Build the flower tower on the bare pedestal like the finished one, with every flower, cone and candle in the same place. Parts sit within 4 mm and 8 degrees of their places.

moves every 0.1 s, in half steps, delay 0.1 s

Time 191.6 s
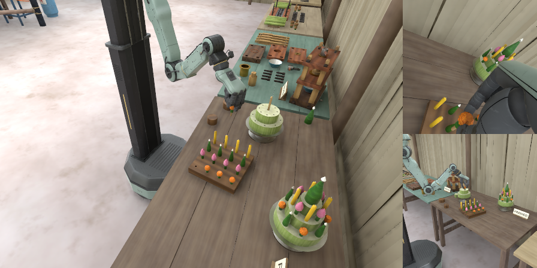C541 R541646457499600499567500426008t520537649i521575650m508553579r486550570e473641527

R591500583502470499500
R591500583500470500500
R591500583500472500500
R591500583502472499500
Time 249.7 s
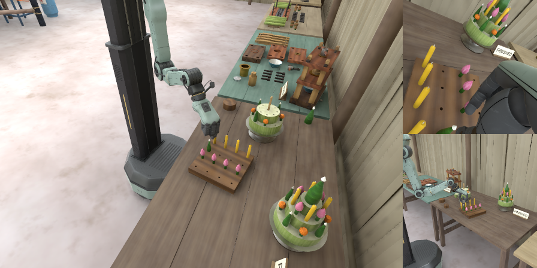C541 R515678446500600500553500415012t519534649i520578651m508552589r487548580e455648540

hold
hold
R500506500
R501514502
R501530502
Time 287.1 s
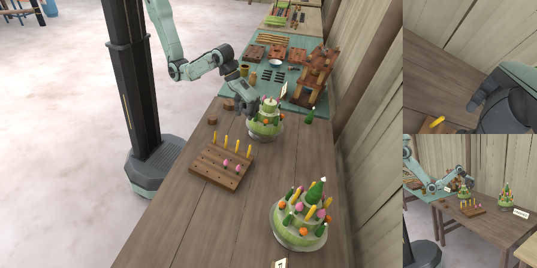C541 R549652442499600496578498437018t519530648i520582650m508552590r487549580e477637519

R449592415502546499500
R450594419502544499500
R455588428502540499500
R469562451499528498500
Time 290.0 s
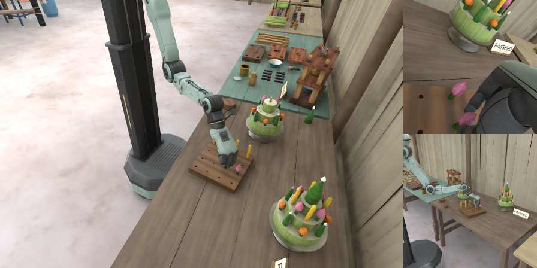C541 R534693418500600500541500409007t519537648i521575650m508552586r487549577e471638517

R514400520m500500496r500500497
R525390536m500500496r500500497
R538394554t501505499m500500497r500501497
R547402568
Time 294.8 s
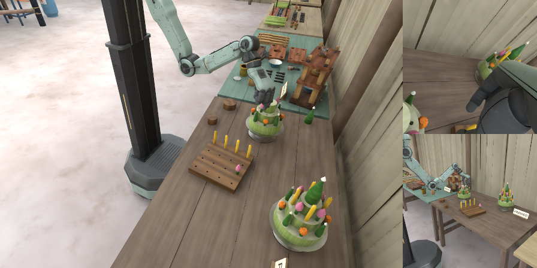C541 R572650464501600498545497411018t519531648i520583650m508552589r487548579e490636530

R449508384500494500500
R451526387500494500500
R452546391501496502500
R457566400500496500500
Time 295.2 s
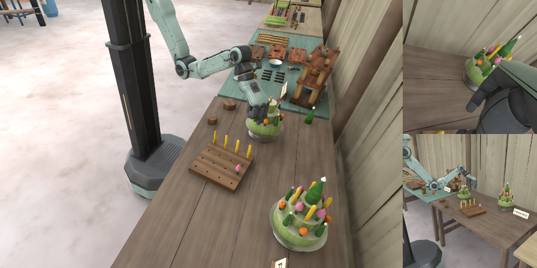C541 R560653439501600499549499413018t519531648i520583650m508552589r487548579e486633518

R460582409500496500500
R463586416500496500500
R469580426
R478558453497498500500
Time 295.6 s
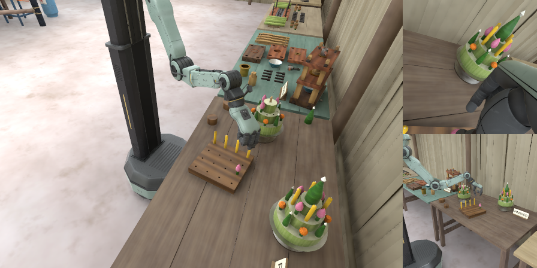C541 R550669418500600501552501415018t519531648i520583650m508552589r487548579e481630509

R491532476
R496514493
hold
hold
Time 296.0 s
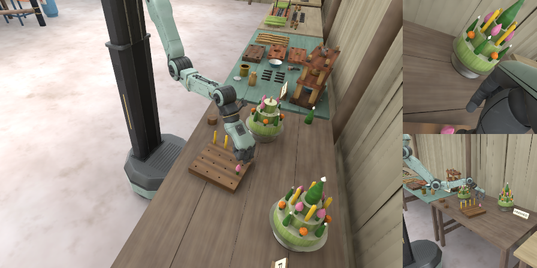C541 R547678410500600500553500415018t519531648i520583650m508552589r487548579e480628505

hold
hold
hold
R501500502
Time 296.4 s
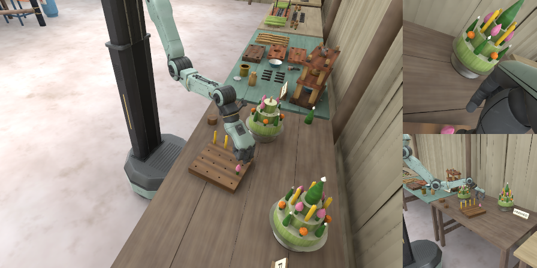C541 R547678411500600500553500415018t519531648i520583650m508552589r487548579e480629505

hold
hold
hold
R500508500
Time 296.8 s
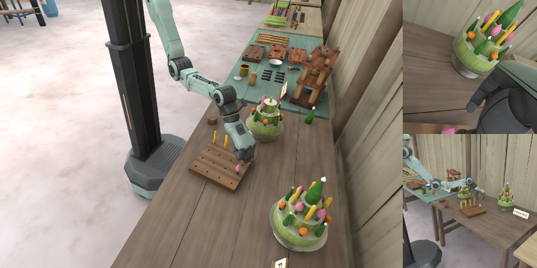C541 R547678411500600500553500415018t519531648i520583650m508552589r487548579e480629506

R500518500
R500536500
R500552500
R500562500
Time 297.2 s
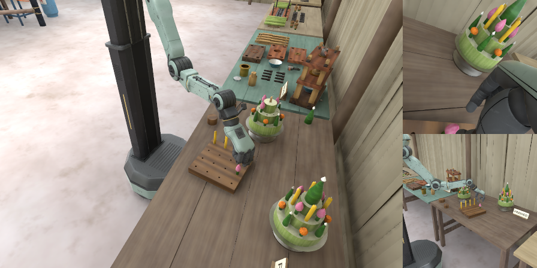C541 R547686411500600500553500415018t519531648i520583650m508552589r487548579e480629506

R500558500t500501500i500497499
R500540500t501504500i501493500
R498522501t500504500
R498508501t500504500
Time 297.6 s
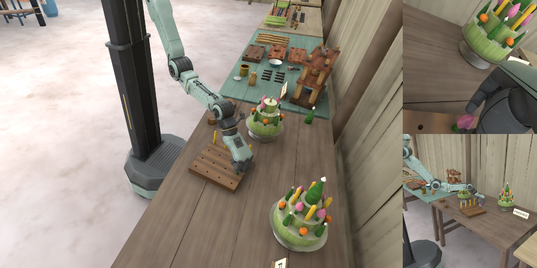C541 R547695411500600500553500415012t520534648i521577650m508552589r487548579e480629505

Rt500504500i501495500
Ri500494500
Rt500504500i500494500
Rt500502499i500496498m500500499
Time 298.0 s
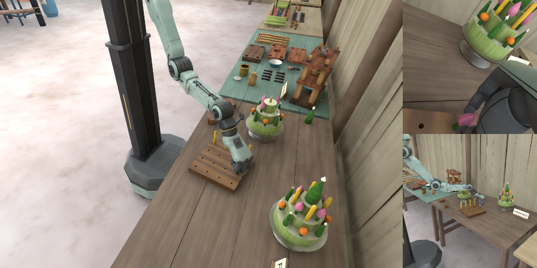C541 R547695411500600500553500415008t519536649i521574651m508552589r487548579e480629505

Rt500506498i501495497m500500496r500500497
Ri501495498r500500496
R500492500t501508499i501494499m500500496
R501480502i501493499m500500496r500500497
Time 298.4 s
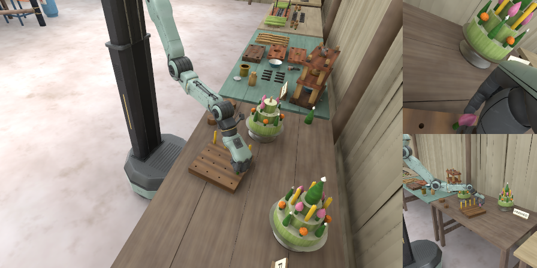C541 R547695411500600500553500415007t520537648i521573650m508553585r487548576e480629506

R503452503500498500500m500500496r500500497
R506422508500496500500
R517400523500486500500t500506498m500500496r500501497
R529392541501474502500
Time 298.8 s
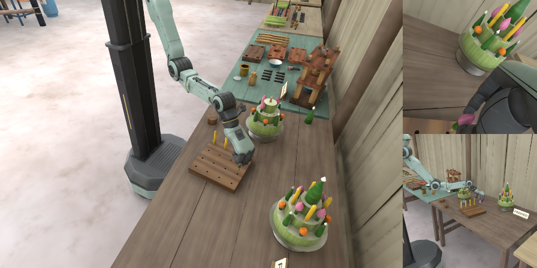C541 R548682412500600499555499417006t520538649i521572650m508553582r487548573e479629506

R541396557503464500500
R551406572503456500500r499501499
R561424585501448502500
R566442594501444502500
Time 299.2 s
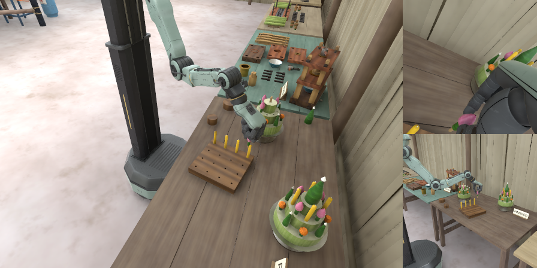C541 R560659428500600499580500440005t520538648i521572650m508553579r486550571e483629508

R570468598503440500500
R572486601502438499500
R571496603502438499500
R572498604503438500500
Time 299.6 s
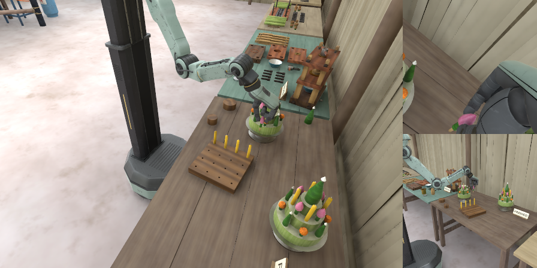C541 R575655450500600499598500482005t520538648i521572650m508553579r486550571e490627510

R574500603503438500500
R571500600502438499500
R563500591502444499500
R552498577502454499500
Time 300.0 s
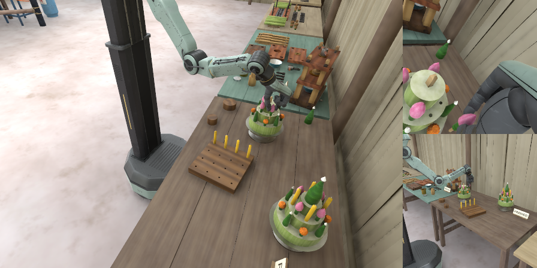C541 R591655471500600499596501527005t520538648i521572650m508553579r486550571e500621512

R533498551502470499500
R518498524502486499500
R506498508
R501500502502498499500
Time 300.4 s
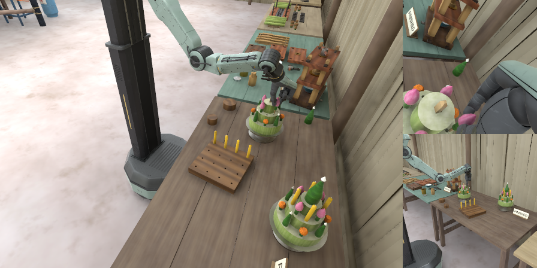C541 R596654478500600499591500541005t520538648i521572650m508553579r486550571e504618512

hold
hold
hold
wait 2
R497498500
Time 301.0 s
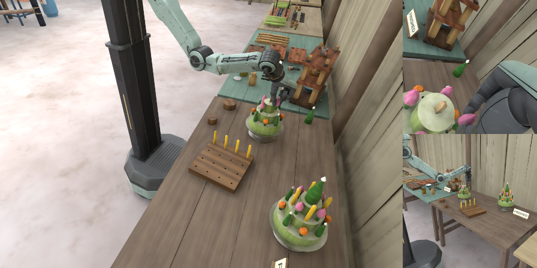C541 R596655478501600500591500542005t520538648i521572650m508553579r486550571e504618512

hold
hold
hold
R500504503499500498500
R498506504499500496500
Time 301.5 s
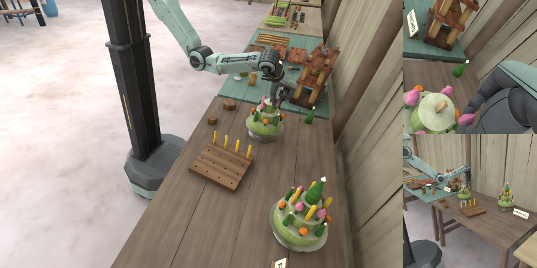C541 R596655478501600499591499542005t520538648i521572650m508553579r486550571e504618512

R497510503
R500514500
R500518500
R500518500
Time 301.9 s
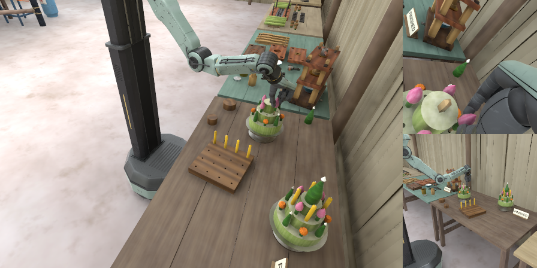C541 R595658479502600499591498542005t520538648i521572650m508553579r486550571e502620513

R500520500
R500520500t500504499i501495499
R500516500t500501500i500498500
R500510500t500499500i500501500
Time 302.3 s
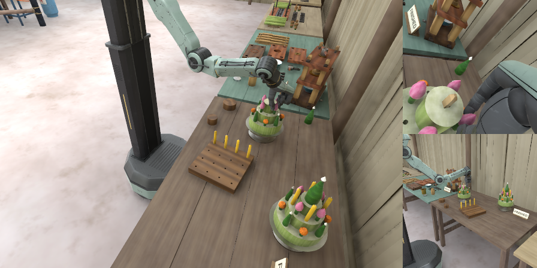C541 R595662479502600499591498542006t520537648i521572651m508553579r486550571e502621514

hold
Rt500499500
Rt500499500i500501500
R500500500t500497500i499503500
Rt500493500i498509499m500500502r500499503
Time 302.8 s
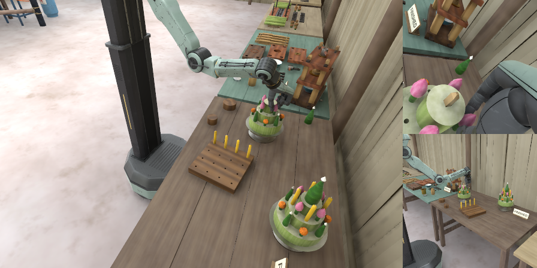C541 R595663479503600499591498542010t519535648i521574651m508553579r486550571e502621514

Ri499508499r500499506
Rt500496500m500497505r501499506
R500498500t500501500m500497505r501499505
R500490500m500498505r500499503
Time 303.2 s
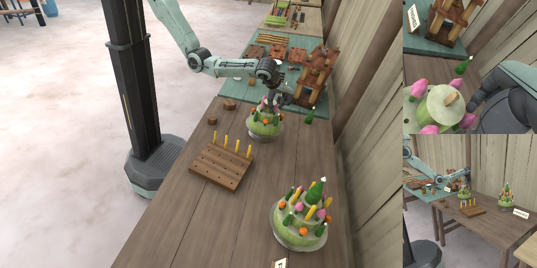C541 R595663479502600499591498542018t519529648i520582650m508551583r486549576e502621514

R499478498500502500500t500501500m500500503r500500502
R494458492500506500500m500501502
R487444485500514500500m500501502r500500501
R476452468500528500500
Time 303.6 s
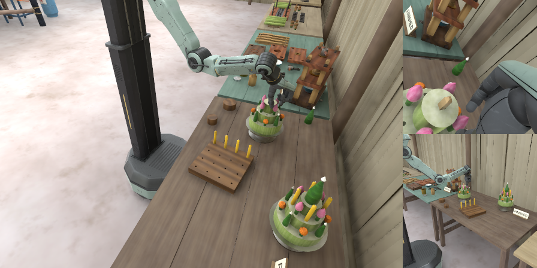C541 R595656478503600499592498538017t520531648i520582650m508550587r487548579e502621514

R463472453501540502500t500501500m500502503
R457488442501550502500t500504500i500497500
R451498436501556502500
R450502435501558502500i500497500
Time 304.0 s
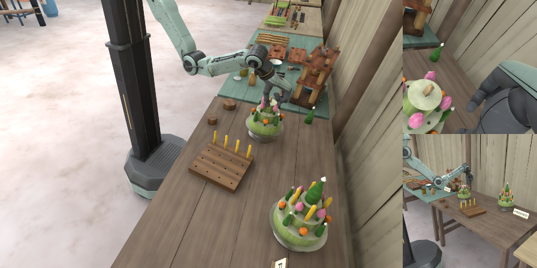C541 R586650467502600499600498506015t520533649i520581650m508552589r487548580e496625513

R449506433500558503500i500499500
R449522433500558503500t500504499i500496499m500500497r500501498
R452542433500558500500t500501500i500499500m499500500r500500501
R453568435500556500500t500501500i500499500m499500500r500500501
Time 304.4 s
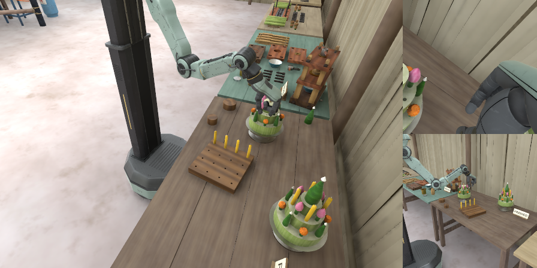C541 R573655450501600500590499456010t520536648i521577649m508552588r486549579e487631515

R453588438500554503500t500503500i500497500m500500498r500500498
R458590447498548501500t500499500i500500501m500500501r501500500
R467580457498540501500t500502500i500498500m500500501r500500499
R478554471498526501500t500497500i500501500r500500502
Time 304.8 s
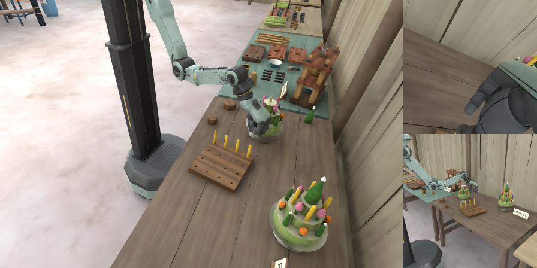C541 R564671440500600501571500429009t520537648i521577650m508552588r487548579e483634518

R488530486498512501500
R496514495498504501500r500500501
hold
hold
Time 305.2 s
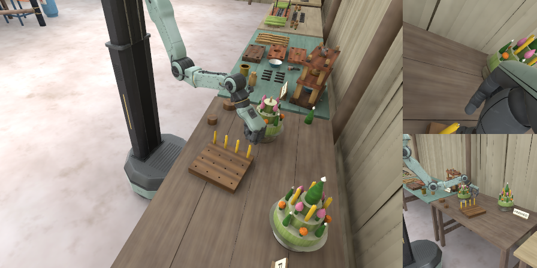C541 R562677437500600501564501423011t520535648i521577650m508552589r487549580e482635519

hold
hold
R500508500
R500518500
R500534500
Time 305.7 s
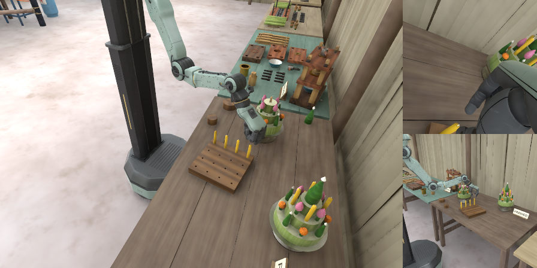C541 R562678437500600500564500423011t520534648i521577650m508552589r487549580e482635519

R500544500t500501500
R500538500499502498500t500504500i500497500
R500522500
R498510501t500504500i500496500
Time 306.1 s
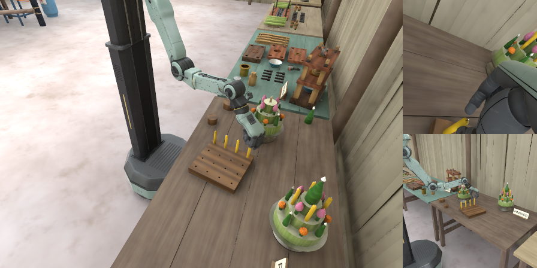C541 R562686436500600500563500423009t520537648i521576650m508552589r487549580e481636520

Rt499503500i500496500
Rt500503500
Rt500503500i501496500
Rt500503500i500496500
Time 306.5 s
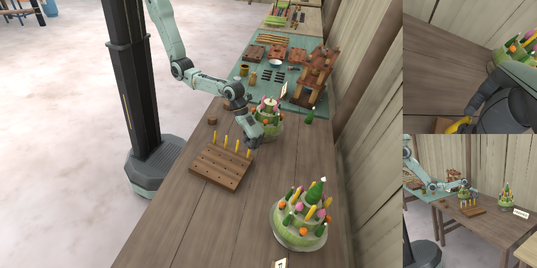C541 R562687437500600500563500423003t519540648i521572650m508552589r487549580e481636520

Rt500503500i500496500
R500498500t500501500i500499500
R500492500t501504498i501496498m500500498r500500498
R500480500t501505498i501495498m500500496r500500496
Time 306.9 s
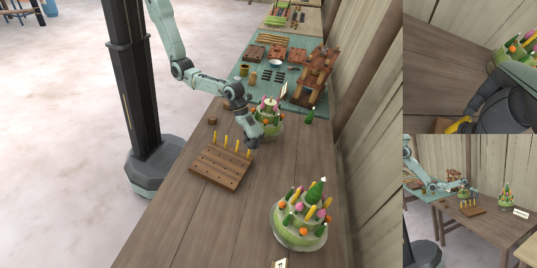C541 R562687437500600500563500423001t519541649i521570651m508552589r487549580e481636520

R500452500t501507498i501494498
R503424503t500506499m500500496r500500496
R512398514m500500496r500500497
R522388526m500500496r500500497
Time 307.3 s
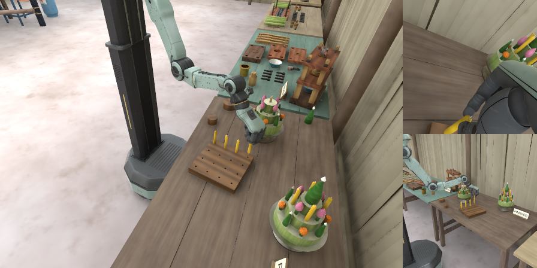C541 R562674437501600500563499422000t520542648i522569650m508553584r487549575e482635519

R537388544m500500496r500500497
R549398561
R555404569m500500497r500501497
R558408574
